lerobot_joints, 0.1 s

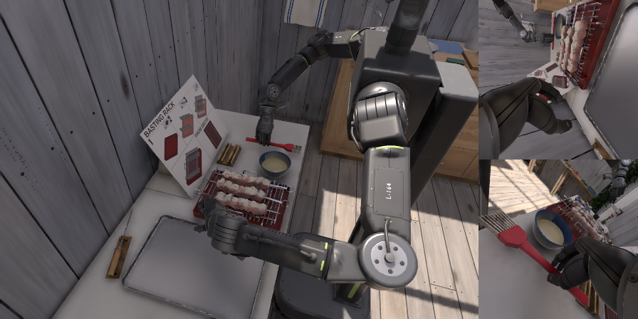R joints 60 52 -97 105 96 -40 -57, 383 -128 57, -2 0 -100, -9 100 0, 13, tips 13 24 105, 18 50 105, 4 50 104, -10 49 102, -23 46 92. L joints -29 64 22 104 113 -51 -120, 443 406 188, 70 0 -71, 0 100 0, 38, tips 13 -14 105, 20 -65 105, 6 -65 105, -8 -34 55, -18 -33 50. Torso joints 861. Base. Camera 207 840 858, 21 -70 -68, -95 -30 1
{"right_j1.pos": 60.2, "right_j2.pos": 52.5, "right_j3.pos": -97.1, "right_j4.pos": 105.1, "right_j5.pos": 96.4, "right_j6.pos": -40.4, "right_j7.pos": -56.5, "right_grip.pos": 16, "right_thumb_x.pos": 13.1, "right_thumb_y.pos": 24.4, "right_thumb_z.pos": 104.5, "right_index_x.pos": 18.3, "right_index_y.pos": 50.3, "right_index_z.pos": 105.3, "right_middle_x.pos": 3.6, "right_middle_y.pos": 49.6, "right_middle_z.pos": 104.5, "right_ring_x.pos": -10.5, "right_ring_y.pos": 48.9, "right_ring_z.pos": 102.2, "right_little_x.pos": -22.9, "right_little_y.pos": 46.3, "right_little_z.pos": 92.0, "left_j1.pos": -28.7, "left_j2.pos": 64.5, "left_j3.pos": 22.1, "left_j4.pos": 103.9, "left_j5.pos": 112.6, "left_j6.pos": -51.4, "left_j7.pos": -120.3, "left_grip.pos": 47, "left_thumb_x.pos": 13.0, "left_thumb_y.pos": -14.0, "left_thumb_z.pos": 104.6, "left_index_x.pos": 20.0, "left_index_y.pos": -64.6, "left_index_z.pos": 105.1, "left_middle_x.pos": 5.6, "left_middle_y.pos": -64.8, "left_middle_z.pos": 105.1, "left_ring_x.pos": -8.2, "left_ring_y.pos": -34.2, "left_ring_z.pos": 55.2, "left_little_x.pos": -18.3, "left_little_y.pos": -32.8, "left_little_z.pos": 50.0, "t1.pos": 860.8, "forward.pos": 0.0, "left.pos": 0.0, "turn_left.pos": 0.0}

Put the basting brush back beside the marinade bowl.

{"right_j1.pos": 59.8, "right_j2.pos": 52.0, "right_j3.pos": -97.0, "right_j4.pos": 104.2, "right_j5.pos": 96.7, "right_j6.pos": -40.3, "right_j7.pos": -57.3, "right_grip.pos": 0, "right_thumb_x.pos": 13.4, "right_thumb_y.pos": 40.4, "right_thumb_z.pos": 99.5, "right_index_x.pos": 17.7, "right_index_y.pos": 42.3, "right_index_z.pos": 102.4, "right_middle_x.pos": 4.0, "right_middle_y.pos": 44.3, "right_middle_z.pos": 102.4, "right_ring_x.pos": -10.7, "right_ring_y.pos": 47.3, "right_ring_z.pos": 101.5, "right_little_x.pos": -22.9, "right_little_y.pos": 46.2, "right_little_z.pos": 92.0, "left_j1.pos": -28.7, "left_j2.pos": 64.5, "left_j3.pos": 22.1, "left_j4.pos": 103.9, "left_j5.pos": 112.6, "left_j6.pos": -51.4, "left_j7.pos": -120.3, "left_grip.pos": 47, "left_thumb_x.pos": 13.1, "left_thumb_y.pos": -14.5, "left_thumb_z.pos": 104.6, "left_index_x.pos": 20.0, "left_index_y.pos": -64.5, "left_index_z.pos": 105.1, "left_middle_x.pos": 5.6, "left_middle_y.pos": -65.3, "left_middle_z.pos": 105.1, "left_ring_x.pos": -8.3, "left_ring_y.pos": -34.2, "left_ring_z.pos": 55.3, "left_little_x.pos": -17.9, "left_little_y.pos": -32.8, "left_little_z.pos": 49.3, "t1.pos": 860.8, "forward.pos": 0.1, "left.pos": 0.0, "turn_left.pos": 0.0}
